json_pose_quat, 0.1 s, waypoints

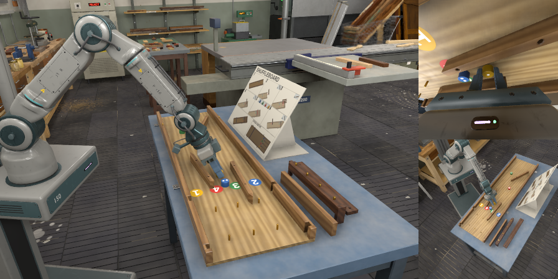R 660 110 876, 43 7 -90, -17 98 -1, 25. Base. Camera 761 -796 1419, -13 90 -42, 99 13 -3
{"arm": {"position": [0.660, 0.110, 0.876], "rotation": [0.225, -0.086, 0.970, 0.016], "gripper": 0.025}, "base": [0.000, 0.000, 0.000]}

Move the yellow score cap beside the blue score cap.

{"arm": {"gripper": 0.044}}
